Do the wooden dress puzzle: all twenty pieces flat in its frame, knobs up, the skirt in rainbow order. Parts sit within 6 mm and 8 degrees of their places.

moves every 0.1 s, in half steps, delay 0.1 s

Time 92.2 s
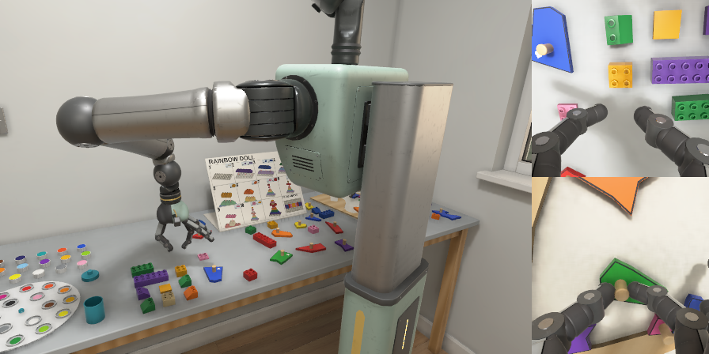C518 R629643633495600506413493549010t500486645i523582643m500514646r477584643e633525566 L437629480506600502405506468024t500522645i523398629m500480647r477397629e414526414

Rt500499500
Rt500497500m500503500
Rt500493500i500507496m500505500r500506496
Ri500511493r500512492
Ri500512492r500513491
Ri500510494r500512492
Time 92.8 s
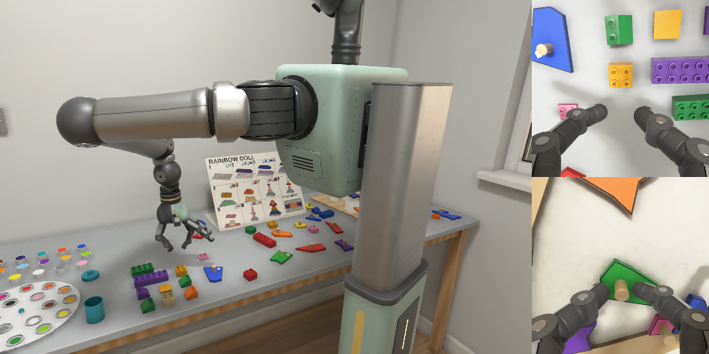C518 R629643633495600506413493549021t500480645i523590638m500519646r477591638e633525566 L437629480506600502405506468024t500522645i523398629m500480647r477397629e414526414

Ri500507496r500508494
R501494497t500499500i500506495r500505496 L498498494
R501478497i500504496r500503497 L486496483
R498456497i500503497 L468494466
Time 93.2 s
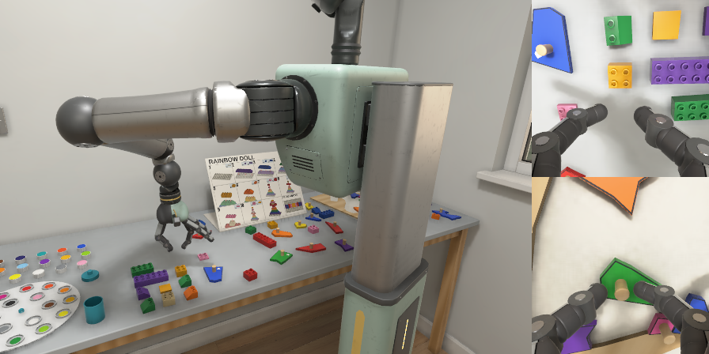C518 R629643633495600506413493549023t500479645i523599632m500520646r477601631e634525566 L436629480506600502405506468024t500522645i523398629m500480647r477397629e414526414

R492440491500498500500i500502498 L445492440
R484438482500494500500 L427488419
R459456458500484500500 L418486410
R433480436500474500500i500505495 L419486414
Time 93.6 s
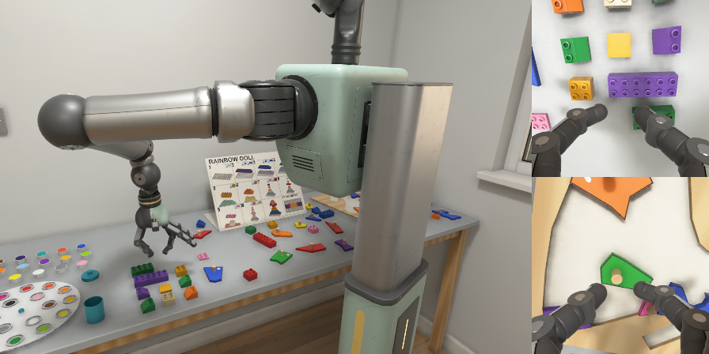C518 R626631630495600506412493546024t500478645i523597634m500520646r477602629e640522562 L423627466506600502405506468024t500522645i523398629m500480647r477397629e414525400

R416494421500466500500 L435488432e512484445
R410500415498460501500 L455492453
R406500413498456501500 L473496472
R406500413498452501500 L488498484
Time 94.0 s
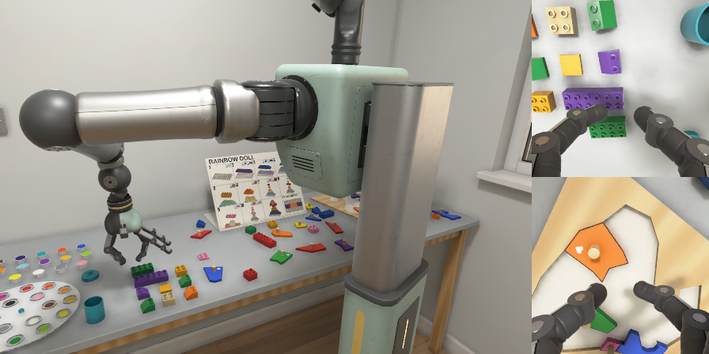C518 R608630613494600504402493521024t500478645i523598633m500520646r477602629e646522555 L410625453506600502405506468024t500522645i523398629m500480647r477397629e417522387

R408500412498448501500 L496498493
R408500412498444501500
R409498411498442501500
R411498412498440501500
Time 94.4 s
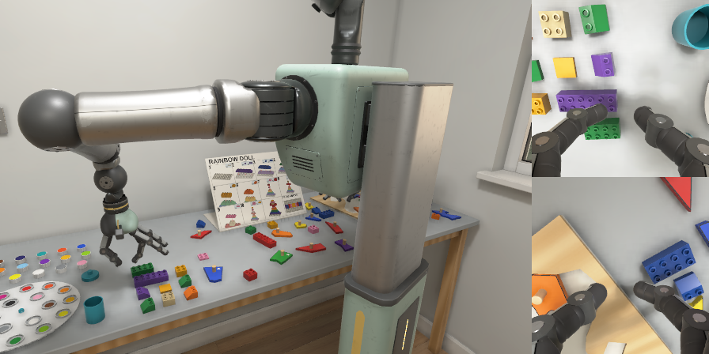C518 R588631594493600501402494481024t500478645i523598633m500520646r477602629e646521556 L409625452506600502405506468024t500522645i523398629m500480647r477397629e418522385

R409500414499436503500
R409500414498434501500
R408500412500432500500
R409500414500432500500e414506558
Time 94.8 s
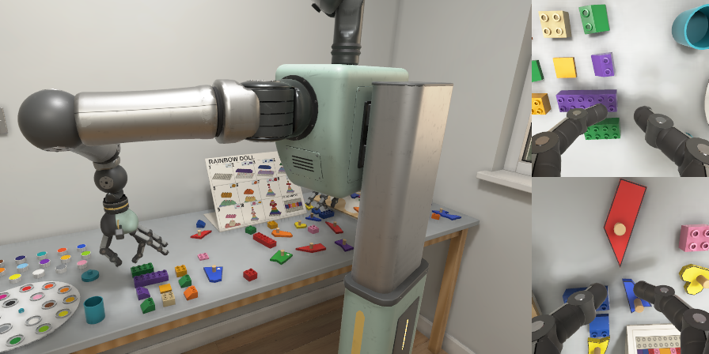C518 R567631575494600497422493437024t500478645i523598633m500520646r477602629e637522564 L409625452506600502405506468024t500522645i523398629m500480647r477397629e417522385

R409498414498432501500e399504558
R408498416500432500500e386506556
R412500414500432500500e372508549
R408500412500430500500
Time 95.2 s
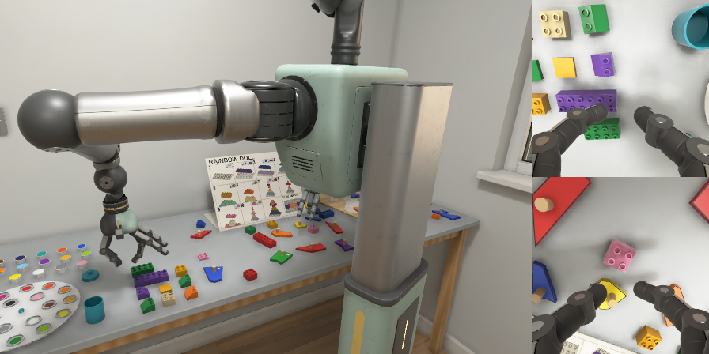C518 R547631557497600495464494407024t500478645i523598633m500520646r477602629e616524576 L409625452506600502405506468024t500522645i523398629m500480647r477397629e417522385

R410500415500430500500i500502498
R411500412498430501500i500505496
R407500415498432501500
R409502414500434500500e338510481
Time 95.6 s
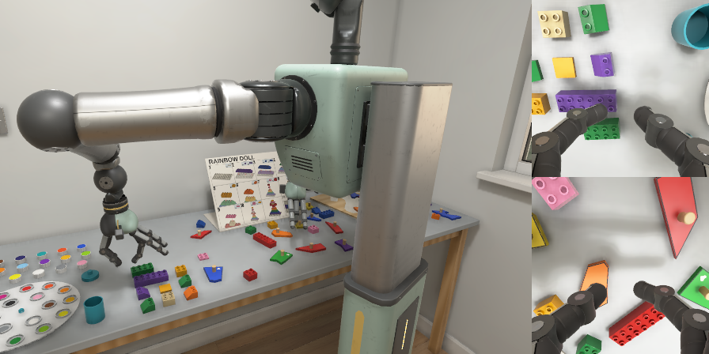C518 R526631538500600493516493401024t500478645i523599633m500520646r477602629e584527582 L409625452506600502405506468024t500522645i523398629m500480647r477397629e418522385

R408500412500434500500e337502464
R407500415500436500500
R407500415500438500500
R412500414500440500500 L503498501
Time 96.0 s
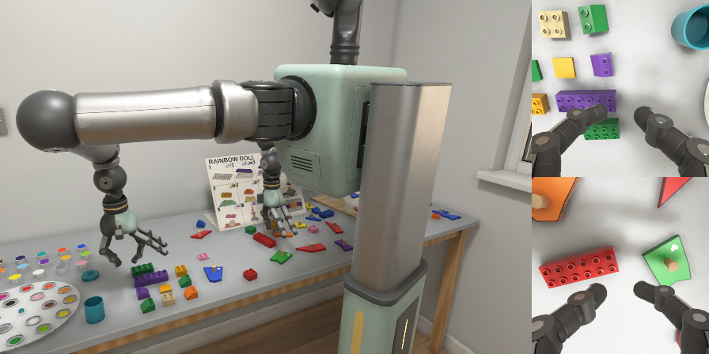C518 R506632519504600494560493420024t500478645i523602630m500520646r477602629e550529575 L409625452506600502405506468024t500522645i523398629m500480647r477397629e418522385

R409500414501444502500
R410500415501448502500
R410502415498450501500e401494405
R409502414498454501500
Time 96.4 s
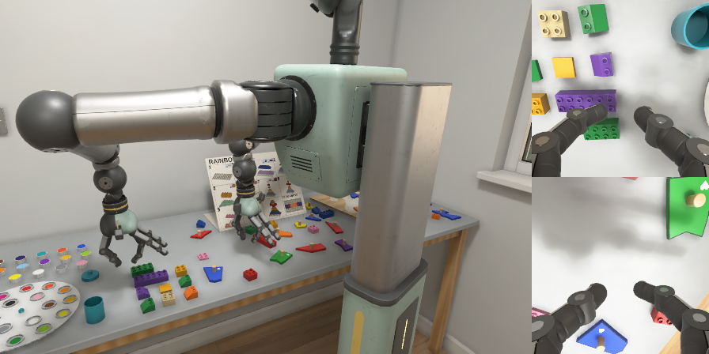C518 R486632500506600497587493452024t500478645i523602630m500520646r477602629e524530558 L409625452506600502405506468024t500522645i523398629m500480647r477397629e418522385

R411506417501458502500
R417510423501464502500
R438516440499474503500
R461518461499484503500
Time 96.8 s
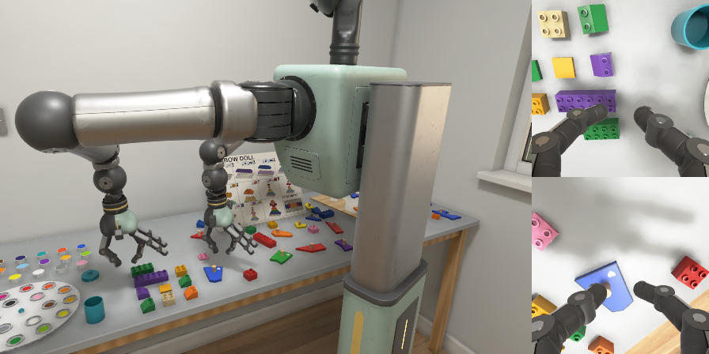C518 R466634483507600499598493480024t500478645i523602630m500520646r477602629e507529535 L409625452506600502405506468024t500522645i523398629m500480647r477397629e417522385

R482516483499492503500
R495510496501496502500
hold
hold
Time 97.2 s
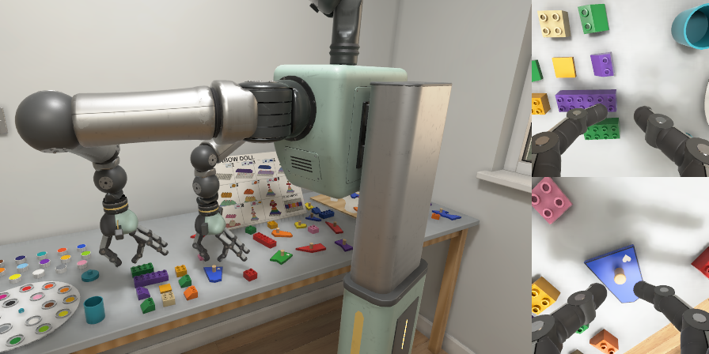C518 R463637479506600499599494486024t500478645i523602630m500520646r477602629e503531527 L409625452506600502405506468024t500522645i523398629m500480647r477397629e417522385

R502500499
hold
hold
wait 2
R506498501
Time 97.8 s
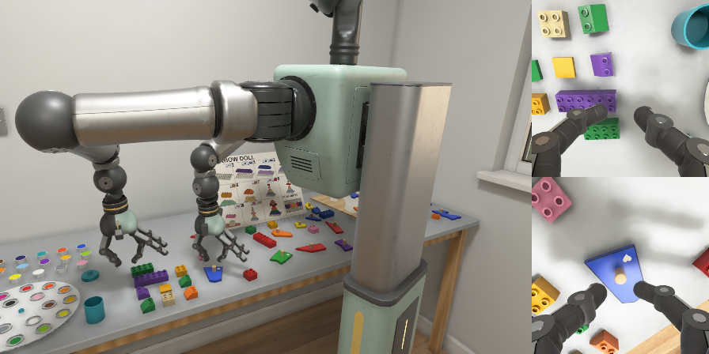C518 R462638479506600500599494485024t500478645i523602630m500520646r477602629e503531527 L409625452506600502405506468024t500522645i523398629m500480647r477397629e417522385

R507500503
hold
hold
hold
R504502500
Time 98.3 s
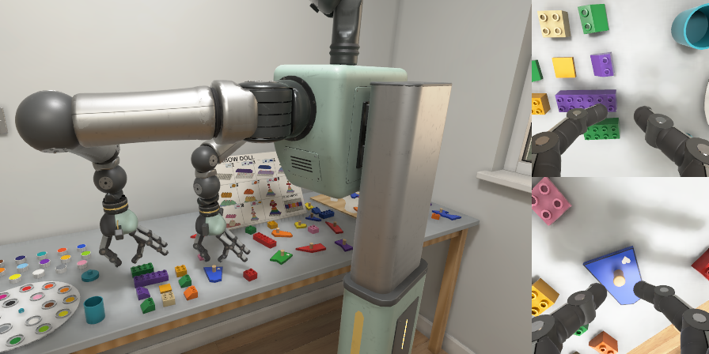C518 R463638480506600500599494485024t500478645i523602630m500520646r477602629e503531527 L409625452506600502405506468024t500522645i523398629m500480647r477397629e417522385

R505508497
R505514497
R503518498
R502520499498500501500
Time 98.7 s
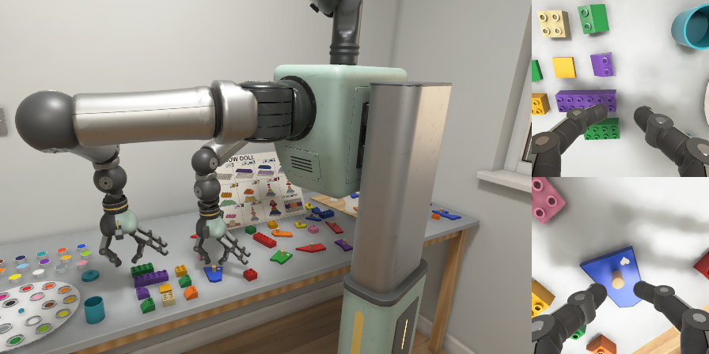C518 R463640479506600500599494485024t500478645i523602630m500520646r477602629e503533527 L409625452506600502405506468024t500522645i523398629m500480647r477397629e417522385

R502520499
R503516501
R503510501500500500500
R503504501e503514498
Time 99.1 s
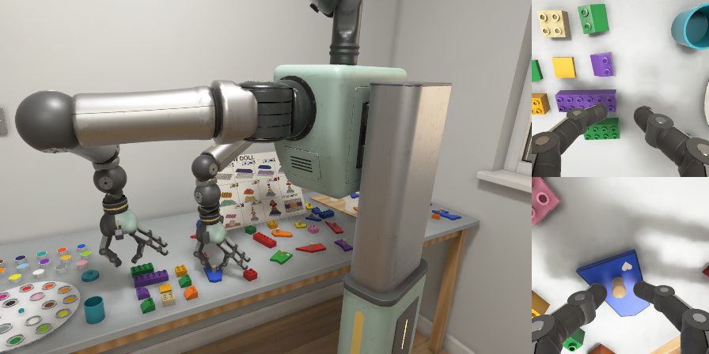C518 R463644479506600499599494485024t500478645i523602630m500520646r477602629e504536526 L409625452506600502405506468024t500522645i523398629m500480647r477397629e417522385

Re501510497
hold
hold
Rt500501500m500499500
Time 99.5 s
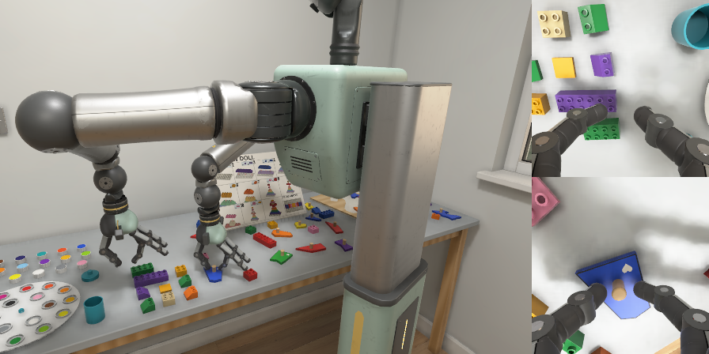C518 R463645479506600499599494485024t500478645i523602630m500520646r477602629e504537526 L409625452506600502405506468024t500522645i523398629m500480647r477397629e417522385

Rt500505500m500495500
hold
Rt500505500m500495500
Rt500505500m500495500
Rt500505500m500495500
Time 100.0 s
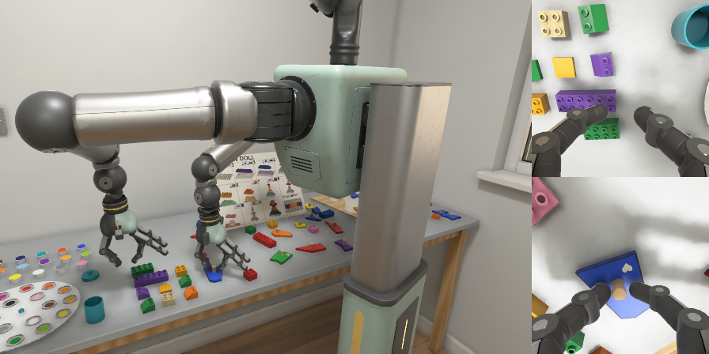C518 R463645479506600499599494485015t500483645i523602630m500515646r477602629e504537526 L409625452506600502405506468024t500522645i523398629m500480647r477397629e417522385

Rt500505500m500495500
Rt500501500m500497499
Rt500504498i500499501m500492496r500497503
Ri500495504r500494505
R503496501t500506498i500493506m500491497r500494505
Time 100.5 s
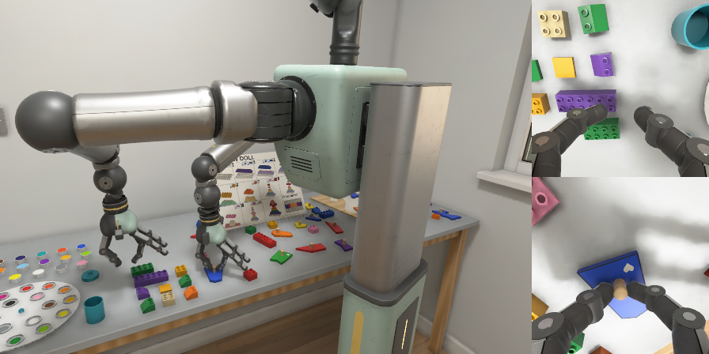C518 R463645479506600499599494485009t500485645i523601630m500512647r477602629e504537526 L409625452506600502405506468024t500522645i523398629m500480647r477397629e417522385

R503480501t500506498i500493505r500494505
R503458501i500494505r500494505 L504498502
R505438504i500495503r500493505 L510498520500506500500
R513430509500502500500i500495503r500493504 L520502542500514500500
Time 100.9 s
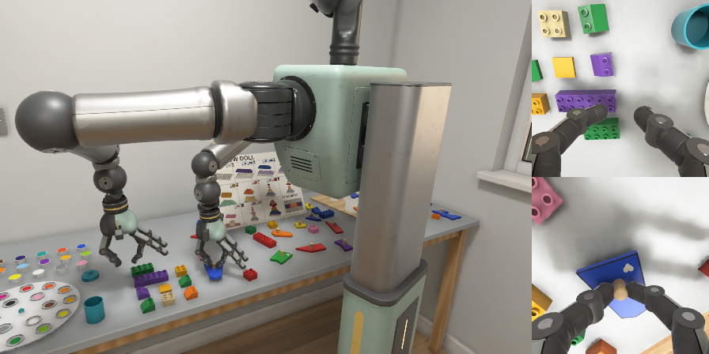C518 R463641479506600499599494485008t500486645i523593637m500512647r477595636e504535527 L409625452506600502405506468024t500522645i523398629m500480647r477397629e417522385

R538450530500508500500 L530504573500526500500
R567476552500514500500i500495503r500495503 L539506601500540500500
R586492571500522500500i500495503r500494503 L546508616498552501500e486502626
R596496576499526498500e557480589 L549508621501562502500e495500634
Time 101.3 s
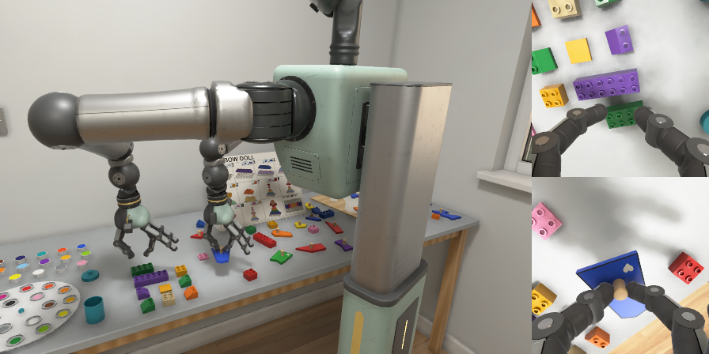C518 R470630485506600499598494480008t500486645i523588640m500512647r477587640e508529539 L414626467507600501401507487024t500522645i523398629m500480647r477397629e414523400

R601498576499528498500e564474585 L548508619501568502500e507500633
R601498576500530500500i500498501r500499501e576482585 L547508617501570502500
R598498575499534498500e589498583 L547508617500570500500
R597498578499536498500e600502578 L547508617500572500500
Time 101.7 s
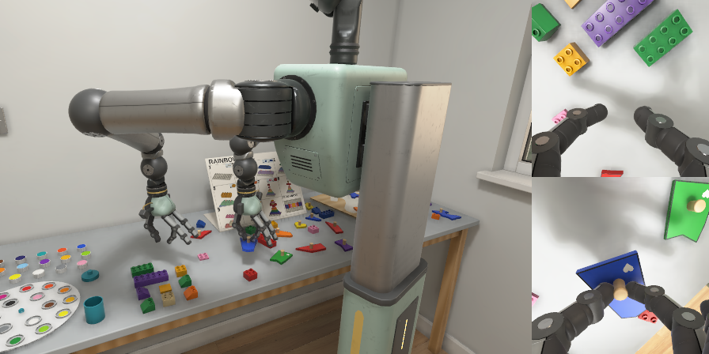C518 R491630502505600497591494460008t500486645i523584642m500512647r477583643e523525558 L425629493506600497407506536024t500522645i523398629m500480647r477397629e415523429

R597498578500536500500e607496571 L548508619503570501500
R599500577500538500500 L548510619503566501500
R597498573499540498500e631504556 L546514613500558500500
R598498575501542497500e645508547 L544518605500550500500
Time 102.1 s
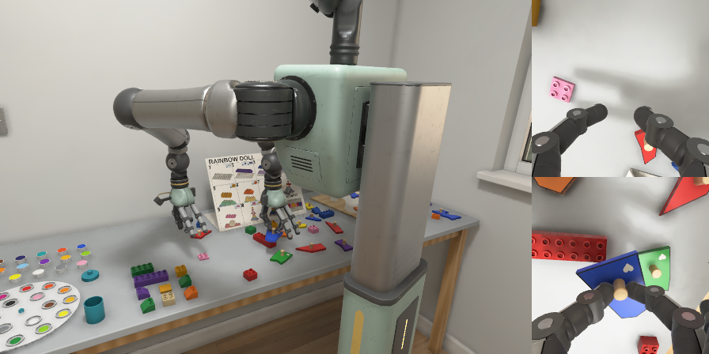C518 R512630519504600496577494436008t500486645i523583643m500512647r477582643e547524575 L434631519504600495437507578024t500522645i523398629m500480647r477397629e426524457

R596500576502544499500e651500536 L533522581501536502500
R596500576500544500500e655488519 L519522552503522501500
R594498573500544500500 L509518521503510501500
R592496574502546499500 L502512503
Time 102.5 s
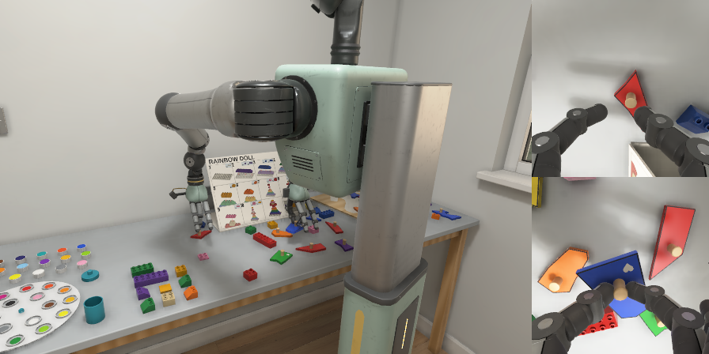C518 R533631536503600494552493415008t500486645i523583643m500512647r477582643e581524582 L442636537503600493461507592024t500522645i523398629m500480647r477397629e442528476

R592498574501546497500 L498506497501502502500
R594498575501546497500
R595500577502546499500
R595500577500546500500
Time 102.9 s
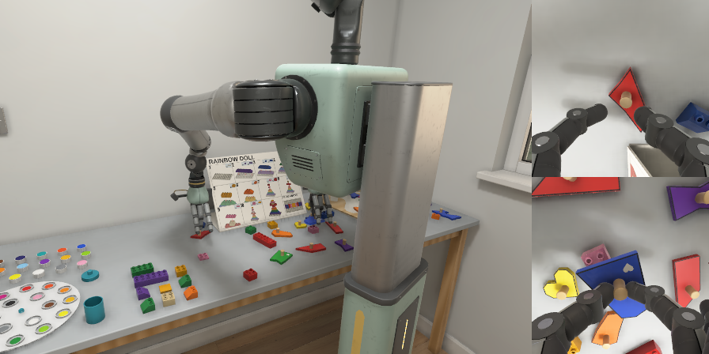C518 R554630553501600493520493402008t500486645i523583643m500512647r477582643e614522577 L442638538502600494464506593024t500522645i523398629m500480647r477397629e444529477

R594498575500546500500
R595498574502546499500
R595500574502546499500
R595500577502546499500 L501498497
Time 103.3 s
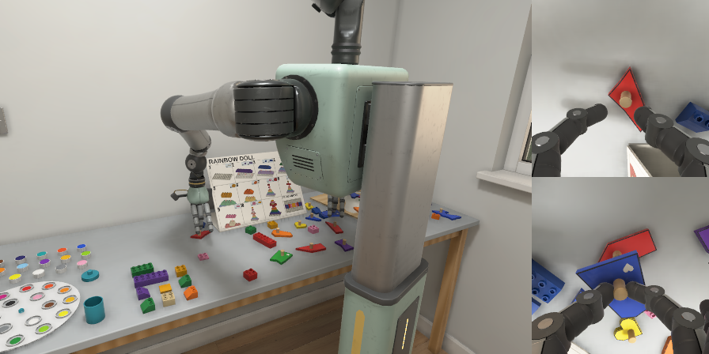C518 R575630570499600493486493401008t500486645i523583643m500512647r477582643e639522563 L442638538502600494463506593024t500522645i523398629m500480647r477397629e444529477

R596498579502544499500e544506453
R595498577502542499500e531510466
R594498575502540499500e519506478
R594498575502538499500e510502489
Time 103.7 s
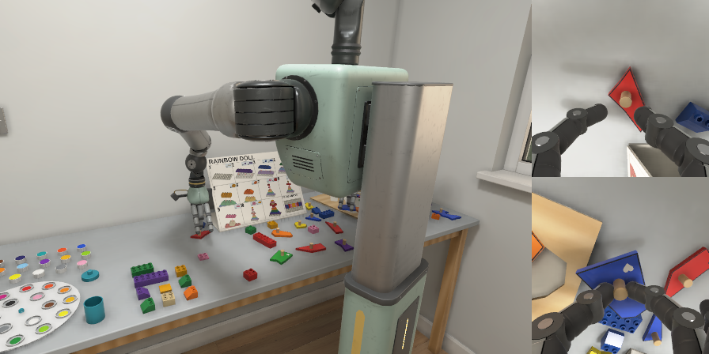C518 R596631588497600494454493412008t500486645i523583643m500512647r477582643e650523552 L442638538502600494463506593024t500522645i523398629m500480647r477397629e444529477

R596498579502538499500e502502499
R595498577500536500500
R595498574500534500500
R595500574501532497500
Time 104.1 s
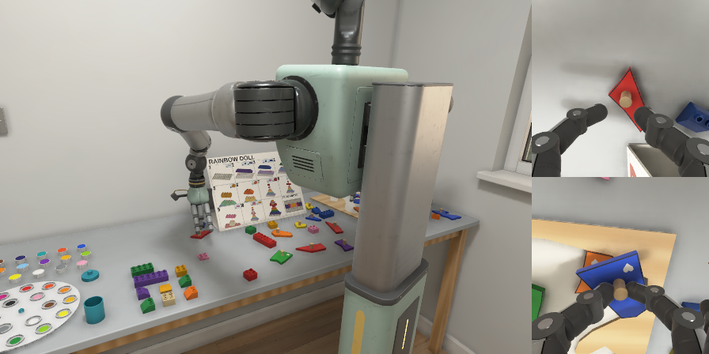C518 R617631605495600495431493428008t500486645i523583643m500512647r477582643e651523550 L442638538502600494463506593024t500522645i523398629m500480647r477397629e444529477

R595502574501530497500
R594502575502526499500
R588510570502524499500
R572520556503518498500
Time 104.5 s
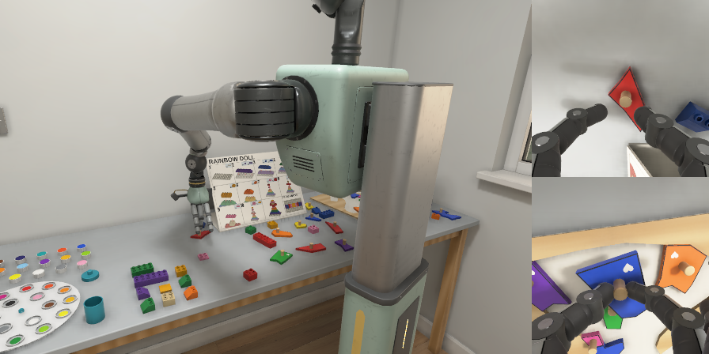C518 R637631621494600496417492445008t500486645i523583643m500512647r477582643e644523558 L442638538502600494463506593024t500522645i523398629m500480647r477397629e444529477

R542530532502510496500
R515536509
R502528496
R501514494
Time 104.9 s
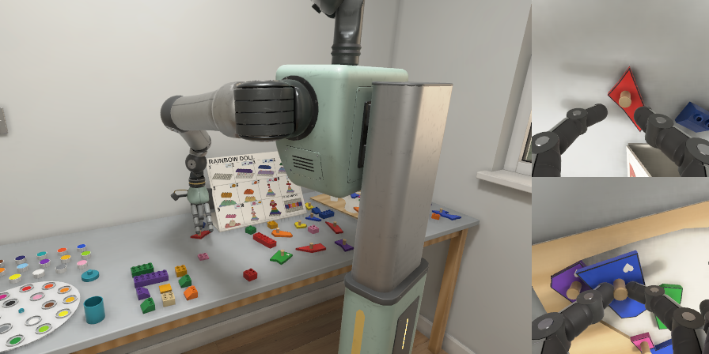C518 R647638630494600497412493453008t500486645i523583643m500512647r477582643e633527567 L442638538502600494463506593024t500522645i523398629m500480647r477397629e443529477

hold
R500498496
hold
hold
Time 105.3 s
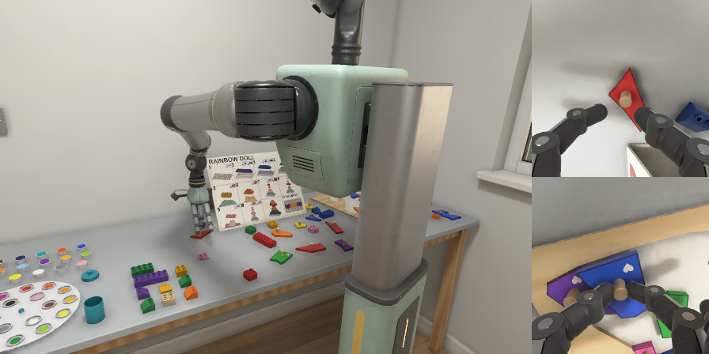C518 R647640630495600497412494453008t500486645i523583643m500512647r477582643e632528567 L442638538502600494463506593024t500522645i523398629m500480647r477397629e443529477

hold
hold
R497496495 L498498494
R496494493
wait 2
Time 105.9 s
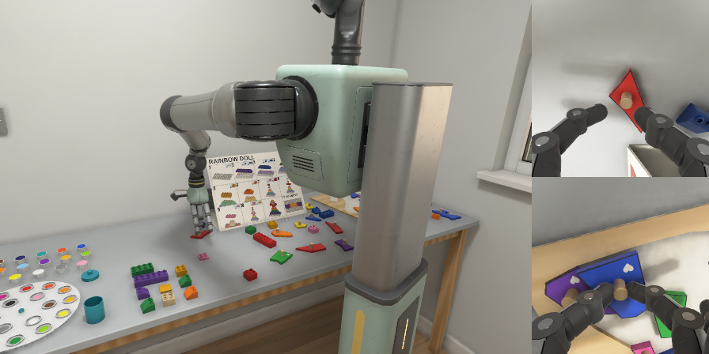C518 R647640629495600497412494453008t500486645i523583643m500512647r477582643e633527567 L442638538502600494463506593024t500522645i523398629m500480647r477397629e443529477

hold
R500498496503500505500 L500504500
R501500494505500508500 L501510502
R503502493 L501516502
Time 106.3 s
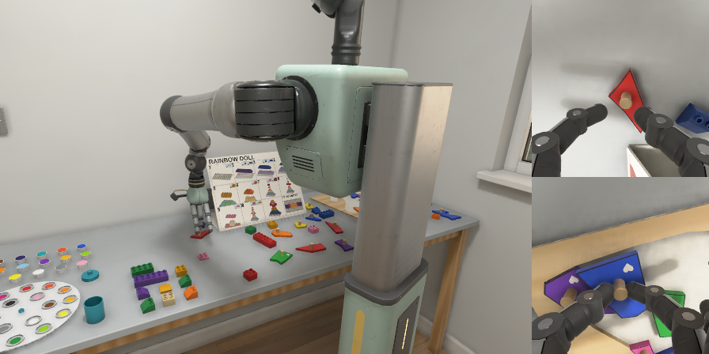C518 R647640629493600498412493453008t500486645i523583643m500512647r477582643e634527566 L442638538502600494463506593024t500522645i523398629m500480647r477397629e444529477

R500504496 L502520499
R497506499 L499522498
R499504498 L499520498
R502502496 L501516497
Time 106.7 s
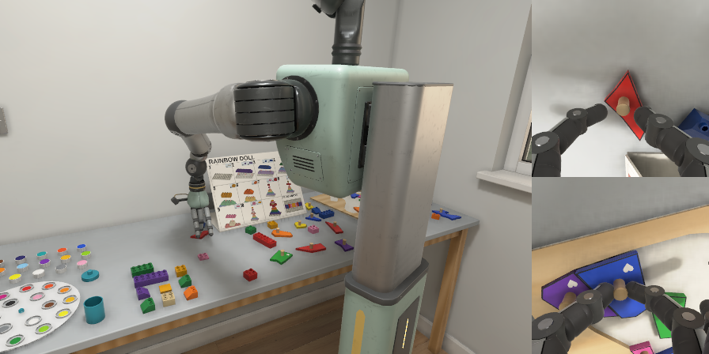C518 R647642629491600499412492453008t500486645i523583643m500512647r477582643e634527566 L442643539502600494463506593024t500522645i523398629m500480647r477397629e446533478

R505502497 L502512496
R505502497
hold
R501498497
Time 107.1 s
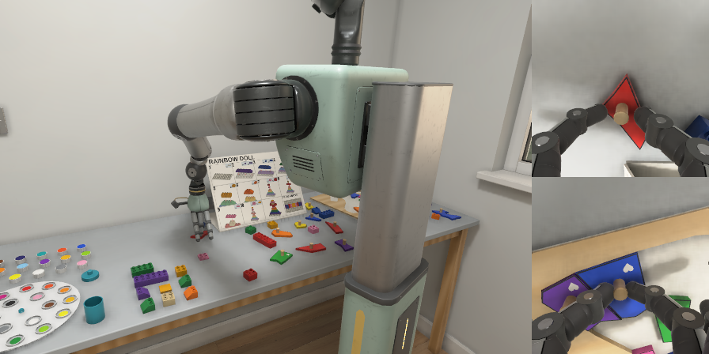C518 R648643629491600499412492453008t500486645i523583643m500512647r477582643e634528566 L442646539502600494463506593024t500522645i523398629m500480647r477397629e447535479

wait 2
Rt500504499i500499500m500493497 Lt500498500m500502500
Rt500501499m500498499 Lt500495500m500505500
Rt500499500i500501500m500501500 Lm500505500
Ri500501500 Lt500495500m500506500
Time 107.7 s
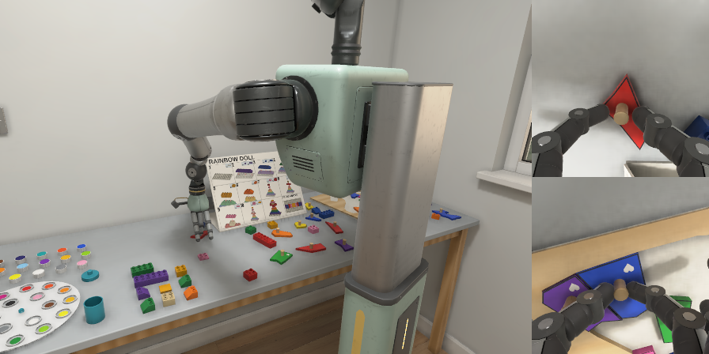C518 R648643629491600499412492453009t500486645i523582643m500513647r477582643e634528566 L442646539502600494463506593019t500519645i523398629m500483647r477397629e447535479

Rt500499500 Lt500495500m500506500
Rt500498500m500501500 Lt500495500m500506500
Rt500496500m500503500 Lt500495500m500506500
Rt500493500i500506496m500507500r500507496 Lt500498499m500505498r500501501
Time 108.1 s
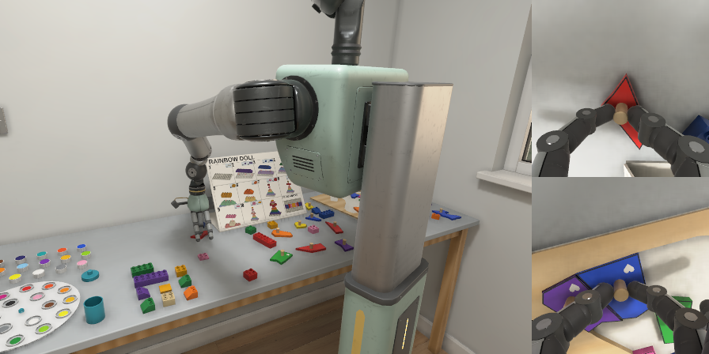C518 R648643629491600499412492453012t500484645i523584643m500514647r477582643e634528566 L442646539502600494463506593009t500515645i523398629m500488648r477397629e447535479

Rt500495500i500512492r500513492 Lt500495497i500504504m500509495r500504504
Rt500496500i500513491m500504500r500513491 Li500506505r500506505
Rt500497500i500512492r500512491 Lt500493498i500506505m500510496r500506505
Ri500508494r500509493 Li500506505r500506505
